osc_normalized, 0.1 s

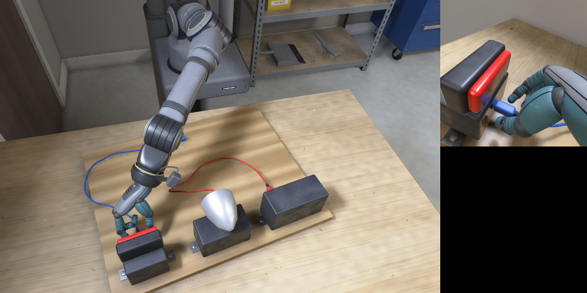R 694 -219 58, 50 11 -86, 12 -99 -6, 13, tips 12 21 104, 13 58 105, 5 37 61. Base. Camera 1035 -146 718, -62 17 -77, 24 97 2

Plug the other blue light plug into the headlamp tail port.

[-0.042, 0.007, 0.036, 0.000, 0.001, 0.035, 0.66, 0.000, 0.000, 0.000, 0.000, 0.000, 0.000, 0.000, 0.000, 0.000, 0.000, 0.000, 0.000]
